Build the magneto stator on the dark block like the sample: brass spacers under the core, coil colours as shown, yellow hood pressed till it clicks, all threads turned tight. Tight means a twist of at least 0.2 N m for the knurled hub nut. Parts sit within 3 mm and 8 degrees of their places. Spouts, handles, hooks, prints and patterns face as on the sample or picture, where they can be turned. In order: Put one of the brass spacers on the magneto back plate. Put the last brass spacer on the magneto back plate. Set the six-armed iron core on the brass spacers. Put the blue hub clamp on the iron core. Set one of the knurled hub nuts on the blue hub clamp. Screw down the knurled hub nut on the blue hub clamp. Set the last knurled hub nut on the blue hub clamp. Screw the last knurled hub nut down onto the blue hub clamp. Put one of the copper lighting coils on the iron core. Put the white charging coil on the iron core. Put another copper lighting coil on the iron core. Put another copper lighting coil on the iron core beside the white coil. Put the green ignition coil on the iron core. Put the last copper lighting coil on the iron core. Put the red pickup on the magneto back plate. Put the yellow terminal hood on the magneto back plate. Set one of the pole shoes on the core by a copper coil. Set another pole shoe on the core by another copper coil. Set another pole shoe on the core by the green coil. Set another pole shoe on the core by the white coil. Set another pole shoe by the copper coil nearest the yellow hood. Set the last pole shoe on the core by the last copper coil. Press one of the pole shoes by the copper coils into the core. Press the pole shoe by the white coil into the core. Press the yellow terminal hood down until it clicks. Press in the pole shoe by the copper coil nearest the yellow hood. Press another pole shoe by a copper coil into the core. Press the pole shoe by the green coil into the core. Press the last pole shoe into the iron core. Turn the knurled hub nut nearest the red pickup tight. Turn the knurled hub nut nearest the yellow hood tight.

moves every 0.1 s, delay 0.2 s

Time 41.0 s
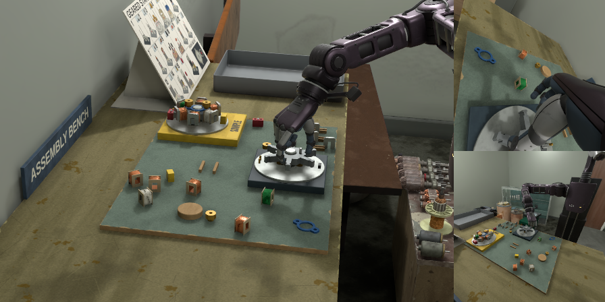C525 R539666586501600500425501434039t513502601i513571596m505536562r492534556l483533550e613605631

R502511443500497501500t500504496e465511495
R501510446500497500500t500502501i501497499r500500499
R501510449500497500500t500502499i500499500r499500500
R501510460500497500500t500503500i501496500r500500499
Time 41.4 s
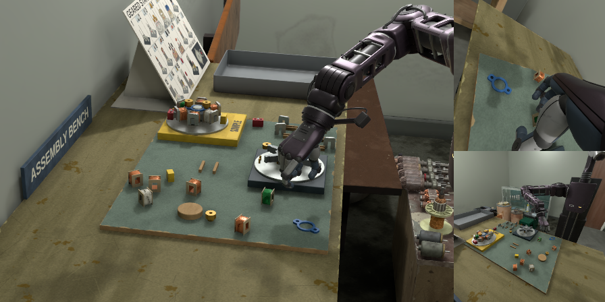C525 R540670564500600500428500430030t513510591i513568591m505536562r492534556l483533550e601610629

R501508474t500501499i500501500r500500501
R501505487i500501500r501500500
R501503495r500500501
Rr499500500
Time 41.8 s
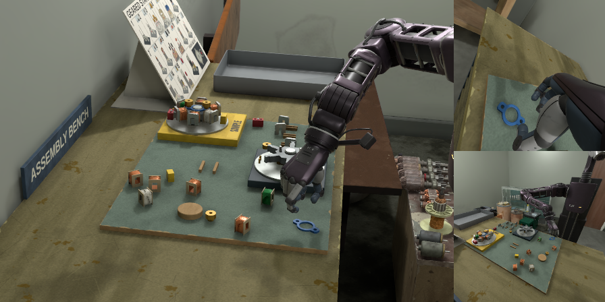C525 R541674549501600500431501428027t513512591i513566591m505536562r492534556l483533550e588616625

Rr499500500
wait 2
R502509498
R503517497
R503521497500500501500
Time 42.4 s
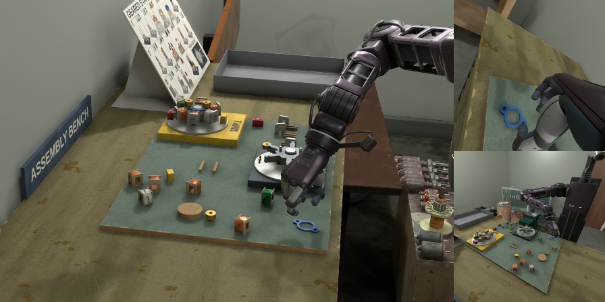C525 R541674549500600500431500428028t513512591i513567591m505536562r491534556l482533550e587618624

R502519498t500504500i500495500
R502513498t500505499
R501507499i500495500
Ri501495500
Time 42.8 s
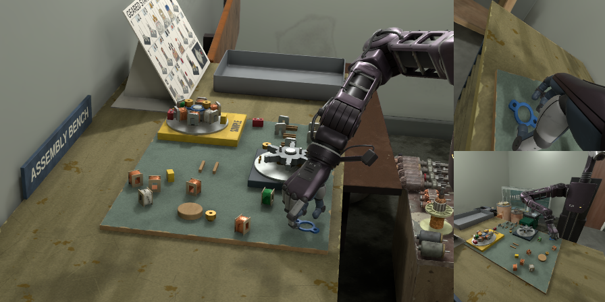C525 R542682548500600500431500428025t513513591i513565591m505536562r491534556l482533550e588622623

Rt501502500
Ri501495500
Rt500502500i500495500
Rt500499500i500499500
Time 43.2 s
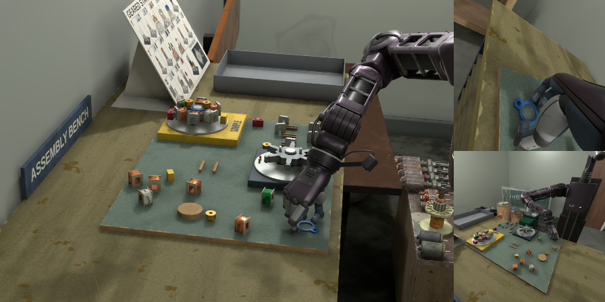C525 R542683548499600500431499428019t514517590i514561591m505536562r491534556l482533550e588622623

Rt500502500i500498500m500500499r500500499
Rt500504499i500497499m500500498r500500497l500500498
Rt500505499i500496499m500500497
Rl500500498
R500498499t500505499i501494499m500500497r500500498l500500498
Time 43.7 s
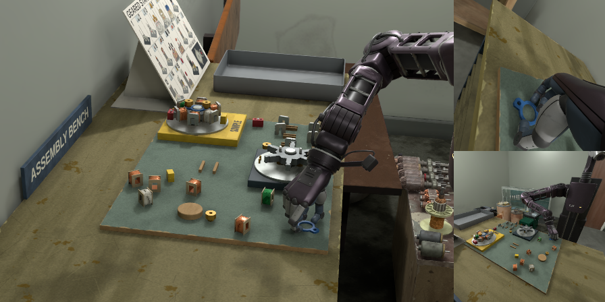C525 R542683548499600500431499428018t514517590i514560591m505537561r491534555l482533549e588622623

R500494500r500500498
R500487503500498501500t500506498i501493498m500500497r500500498l501501498
R500482509500496500500t500507498i501492497r500500498l501501498
R499481524500492500500
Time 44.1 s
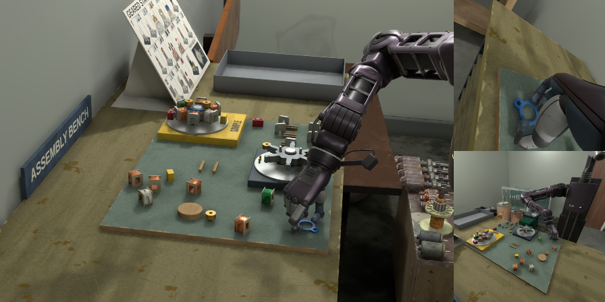C525 R542682548500600500431500428018t514518591i514560592m505537558r491533552l482533547e588622623

R498483539501487499500m500500498r500500498l500500498
R497483549501484500500
R497483550500484500500
R497484550500483500500t501508498m500501498r500501499l500501499
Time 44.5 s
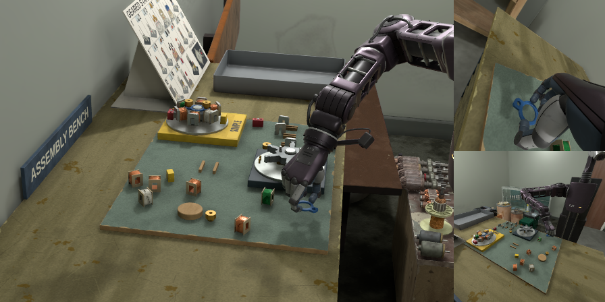C525 R541675558500600500439500421018t513518591i514560592m505537556r492533550l482534545e594613627

R497484550500482499500
R497484550500482500500
R497484549500483500500
R498487544500484500500r500501499
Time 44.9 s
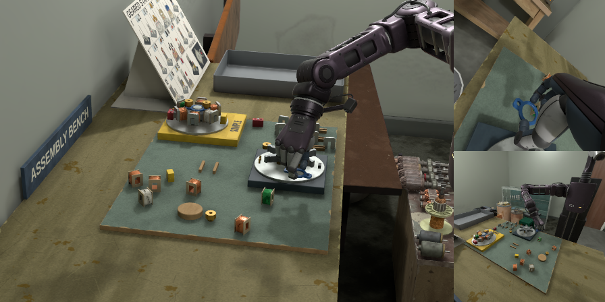C525 R540669579500600500459500409018t514518591i514560591m505537553r492534548l482534543e603607630

R498490538500486500500e495494500
R499499526501490500500e492498499
R499506513e493502499
R500508504501498499500e496504499
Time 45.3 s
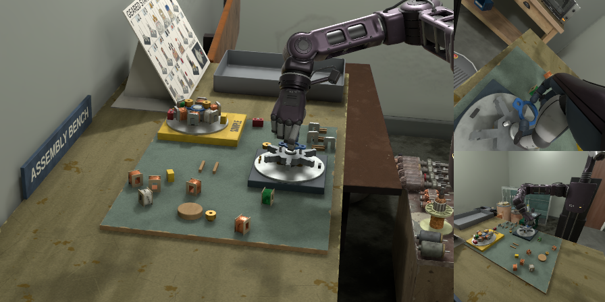C525 R538664598499600499479499402018t514518591i514560591m505538553r492535548l482534543e604605630

R500505500e499500500
hold
hold
hold
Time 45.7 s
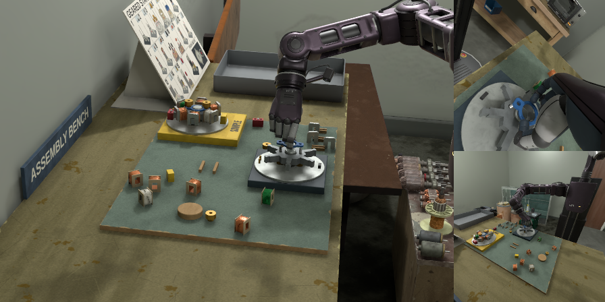C525 R538666602500600500484500401018t514518591i514560591m505538553r492535548l482535543e602605630

hold
R501500499
R501500499500500499500
R502501499
R501501499
R501502499
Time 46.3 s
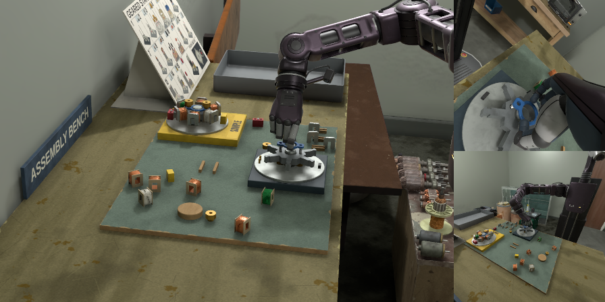C525 R538666602500600500484500401018t514518591i514560591m505538553r492535548l482535543e602605630

R500502499
R500503499
R500504499
R500505499
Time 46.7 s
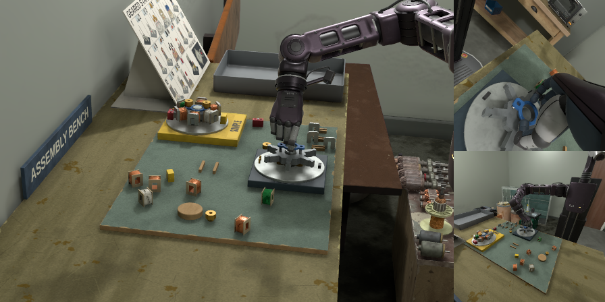C525 R538667602501600500484500401018t514518591i514560591m505538553r492535548l482535543e602606630

R500506499
R500505499
R500505499
R501504499
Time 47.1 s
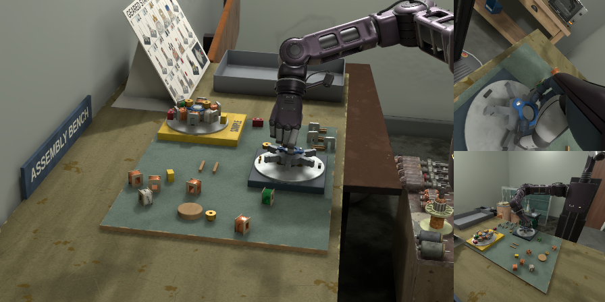C525 R538669602501600500484500401018t514518591i514560591m505538553r492535548l482535543e601607630

R500499499
R500499499
hold
hold
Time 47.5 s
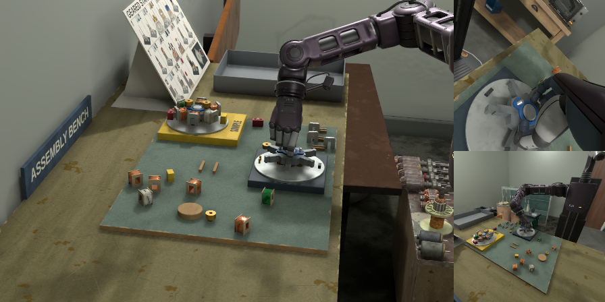C525 R538670602501600500484500401018t514518591i514560591m505538553r492535548l482535543e601607629

hold
hold
Rt500507497i501493498r500501499l500501500
R501500499t500503499i501497499
Rt500499500i500501500r500499500l500499500
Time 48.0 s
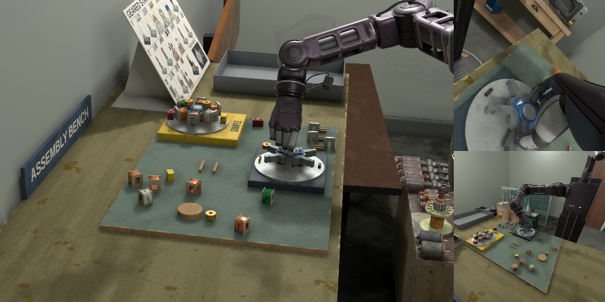C525 R538670602501600500484500401018t514518591i514560591m505538553r492535547l482535543e601607630

Rt500497500i500503500r500499501l500499500
Rt499495500i499505500
Rt499494500i499506500m500499503r500500502l501499502
Rt499497500i499505500m500500505r500500503l501499504
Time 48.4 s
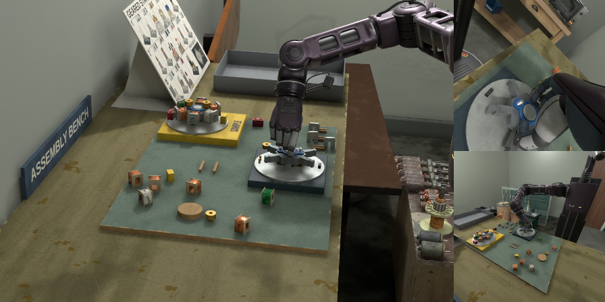C525 R538670602501600500484500401021t514516591i514562591m505538553r492535548l481534543e601607630

Ri499504500m500500505r500499503
R500499499m500500505r500499505
R499493500500501500500m500500504l500500501
R499484502500503500500t501501500i500499500m500499504r500500504l500500503
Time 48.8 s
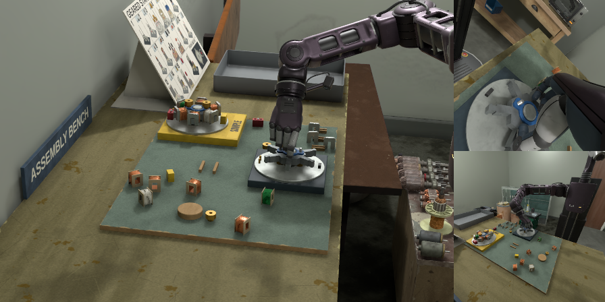C525 R538670602501600500484500401027t513512591i513567591m505537558r492534551l482533547e601607630

R496484512500511500500t501505500i501495500
R492492524500522500500
R489501533500529500500i500495500
R487506536501532500500i500496500
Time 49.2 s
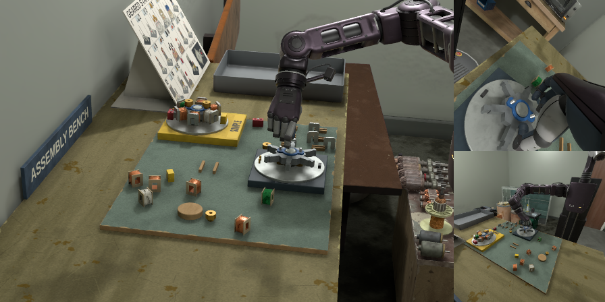C525 R537665605501600500474500404024t513514591i513565591m505536562r492534555l482533549e603606630

R487507538501533500500
R487507537501533500500t500497500i500499500
R488508535501531501500t500500499i501497499m500500499r500500499
R489509531501528501500t500501500i500500501m500501500r499500500
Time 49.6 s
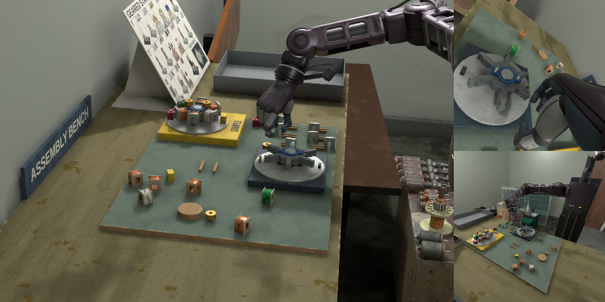C525 R531668622501600500430501428019t514517591i514561591m505536562r492534556l482533550e607606630

R492510522501521501500t500502499i500498499
R495513513501512500500t500501500i499501500
R498511505500506500500t500501500i500501500
R499507501500502500500r501500500
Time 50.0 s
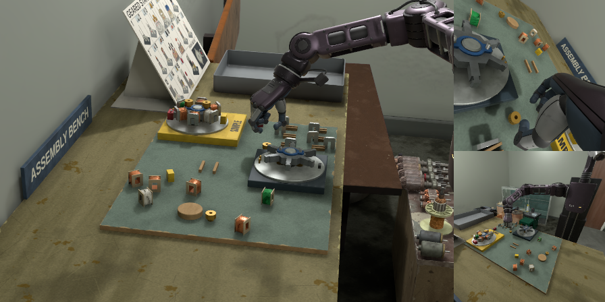C525 R527672632500600500412500452018t514518590i514559591m505537562r491534555l482533550e607607630

Re498497500
R500500498
hold
hold
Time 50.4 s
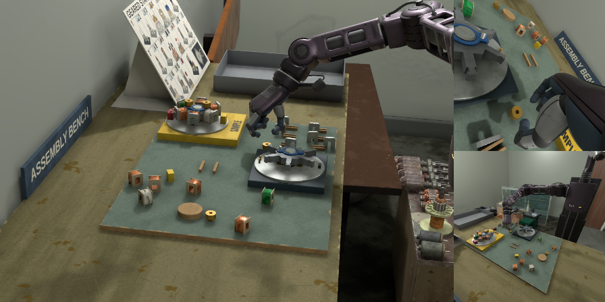C525 R527674633500600500411500455017t514519590i514560591m505537562r492534555l482533550e606607630

R501506496
R502513494
R501516495500499501500
R501514497t501505500i500495500
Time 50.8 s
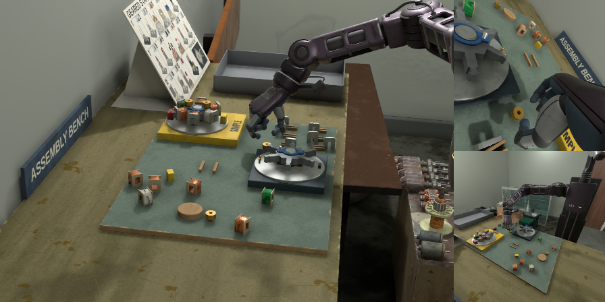C525 R527677631500600500411500454017t514519590i514560591m505537562r492534555l482533550e606608630

R501510499
R500506498
R500503499i500495500
Rt500501500i501495500
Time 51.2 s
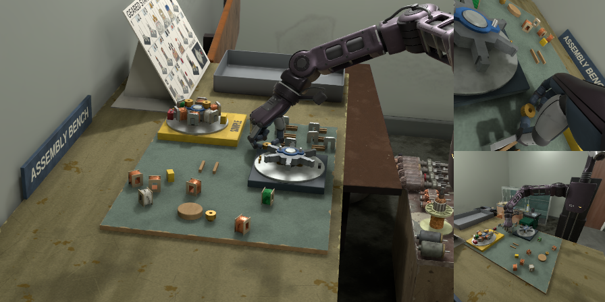C525 R527681631500600500411500454012t514522590i514556591m505537562r492534555l482533550e605609630

Rt500501500i501495500
Rt500499500i500499500
Rt500502499i500498499m500500499r500500499
Rt500505497i500496497m500500497r500500497l500500498
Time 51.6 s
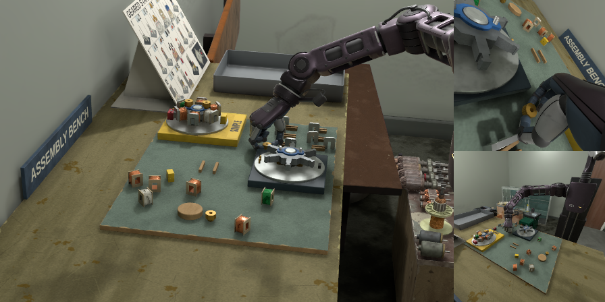C525 R527682631500600500411499454009t514523591i515553592m505537562r492534555l482533550e605610630

R500498498t501506497i501495497
R500489498t500506498i501493497m500500497l501500498
R501479497501498500500t501506499m500500497r500500498l501501498
R505473488501491500500t500505499i501494498r500500498
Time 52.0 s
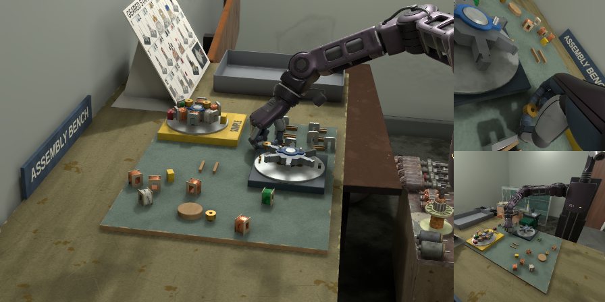C525 R527682631500600500411500454007t515525589i515552591m505537560r492534553l482533548e605610630

R511474477500481499500t500503499i500497499m500500497r500500498l500500498
R515479467500473499500t500502499r499500498l500500498
R517484463500469500500t501503499m500500498r499501498
R518488461500467500500i501495498
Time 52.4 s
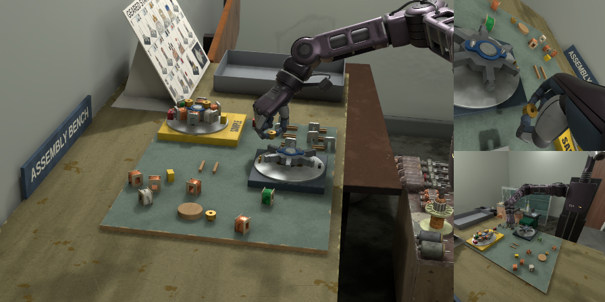C525 R530672625500600501421500439007t514525590i515552592m505537556r492534551l482534546e608607630

R518488460499466499500t500504498m500500498r500501499l500501499
R518489462499467499500t500505498i501494498r500501498l500501499
R516490464499470499500t500506497i501494497e493497500
R512494473500478499500i501493497m500501499l500500499e493496500
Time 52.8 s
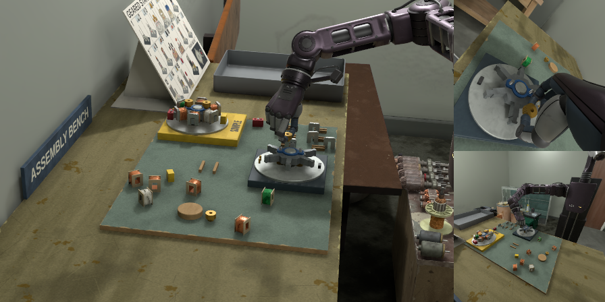C525 R538667610500600501456501410007t515525590i515552592m505537554r492535549l482535544e609606631

R508498482500485500500t500507498i501492497r500501499
R504501491t500504499i501494498l500500499
R502502496t500502500i500496499m500500501r500501500
R500502499500499499500i501496498m500499502r500500501l501500501
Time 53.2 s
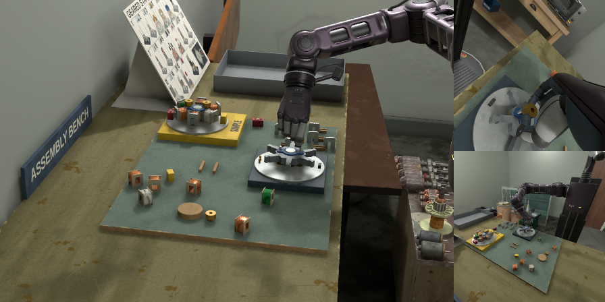C525 R542665601500600501483501401007t515525590i515552592m505538553r492536547l482535543e607605630

R500501499r500499502l501499502
R500499499500500500500m500499502
hold
R500499499
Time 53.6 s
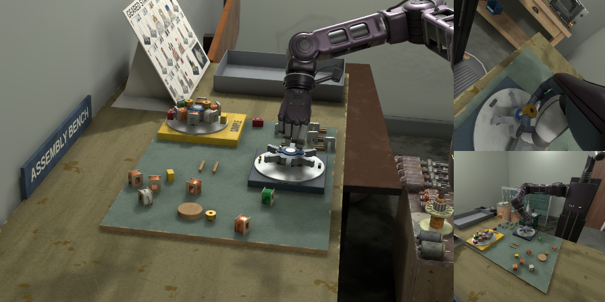C525 R542665601501600501484501401008t515524591i515552592m505537555r492535549l482534544e606605630

hold
R500500498499500501500
R501500498
R502501498499500501500
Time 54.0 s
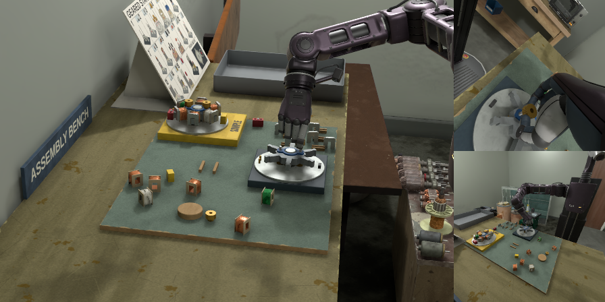C525 R542665601500600500484500401008t514524591i515552592m505537556r492535549l482534545e606605630

hold
R501502499t501504498i500497499r500500501
R500502499
R500503499
